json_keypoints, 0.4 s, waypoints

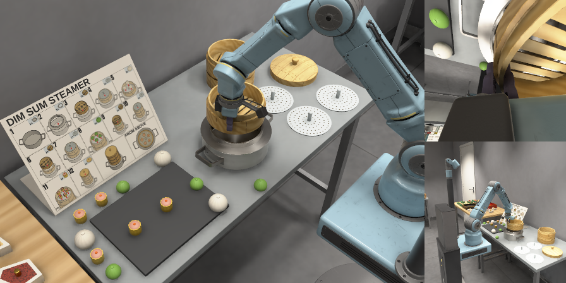R 540 161 156, 0 1 -100, 52 -85 -1, 10. Base. Camera -120 917 1085, 49 -51 -70, -72 -70 1
{"arm": {"points": [539.7, 160.3, 275.7, 531.6, 173.9, 155.8, 547.4, 147.9, 155.6]}, "base": [0.0, 0.0, 0.000]}

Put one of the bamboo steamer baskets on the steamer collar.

{"arm": {"points": [526.7, 174.2, 267.2, 521.2, 183.2, 147.2, 532.0, 165.5, 147.2]}}
